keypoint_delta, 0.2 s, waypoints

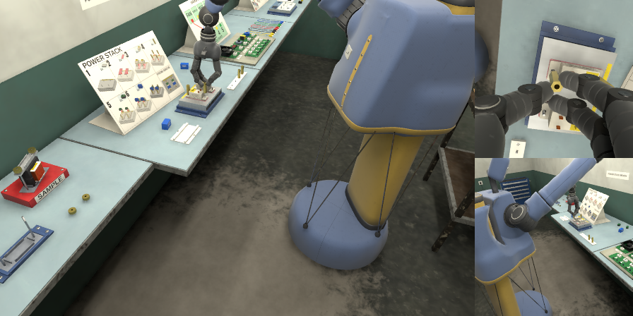R -117 630 1283, -8 100 -1, -98 -7 19, 0, tips 0 -12 176, 15 15 179, -15 4 175. Base. Camera 1579, 2 63 77, 100 -3 0

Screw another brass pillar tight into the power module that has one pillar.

R500509500500499500500499500t500508497i500488495m500499500 B500500500
